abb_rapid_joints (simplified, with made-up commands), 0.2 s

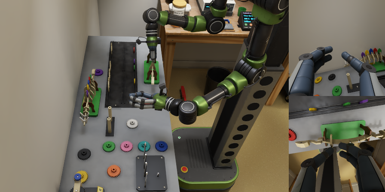R joints -5 -5 108 37 -102 108, 405 -139 1011, -12 -8 -99, -4 -100 8, 12, tips 0 -16 147, 12 13 146, -12 13 146. L joints 32 -17 100 85 -71 -25, 526 280 1127, 99 -5 12, -1 -94 -34, 22, tips 0 20 145, 12 -19 147, -12 -19 147. Torso joints 830. Base. Camera 546 1059 1945, -6 -69 -72, -100 4 5
T_ROB_R: MoveAbsJ [-4.7,-4.6,108.0,36.7,-101.9,108.2], v10, fine, tool0;
T_ROB_R: g_MoveTo 11.9;
T_ROB_R: Set_thumb [0.0,-16.4,146.9];
T_ROB_R: Set_index [11.5,12.6,146.3];
T_ROB_R: Set_middle [-11.5,12.6,146.5];
T_ROB_L: MoveAbsJ [31.5,-17.0,100.3,84.7,-71.4,-24.6], v10, fine, tool0;
T_ROB_L: g_MoveTo 22.0;
T_ROB_L: Set_thumb [0.0,20.2,145.2];
T_ROB_L: Set_index [11.5,-18.6,147.0];
T_ROB_L: Set_middle [-11.5,-19.2,146.6];
Set_torso [830.0];
Set_base [0.0,0.0,0.0];

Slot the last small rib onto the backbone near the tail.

T_ROB_R: MoveAbsJ [-4.6,-4.5,109.1,36.9,-102.9,108.9], v40, fine, tool0;
T_ROB_R: g_MoveTo 10.1;
T_ROB_R: Set_thumb [0.0,-14.9,145.7];
T_ROB_R: Set_index [11.5,12.1,146.3];
T_ROB_R: Set_middle [-11.5,12.7,146.5];
T_ROB_L: g_MoveTo 21.8;
T_ROB_L: Set_thumb [0.0,20.3,145.2];
T_ROB_L: Set_index [11.5,-18.5,147.1];
T_ROB_L: Set_middle [-11.5,-19.3,146.5];
Set_base [0.0,-0.2,0.0];
